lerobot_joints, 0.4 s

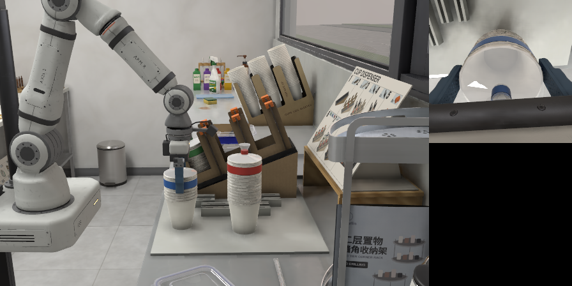R joints 3 12 126 0 42 -6, 452 -19 137, -1 0 -100, 5 -100 0, 99. Torso joints 556. Camera 602 -1214 573, -5 96 -26, 100 5 -1
{"j1.pos": 2.7, "j2.pos": 11.7, "j3.pos": 126.4, "j4.pos": -0.2, "j5.pos": 42.3, "j6.pos": -5.6, "grip.pos": 90, "t1.pos": 556.2}

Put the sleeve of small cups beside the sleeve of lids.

{"j1.pos": 2.7, "j2.pos": 11.7, "j3.pos": 126.3, "j4.pos": -0.3, "j5.pos": 42.4, "j6.pos": -5.5, "grip.pos": 84, "t1.pos": 556.2}
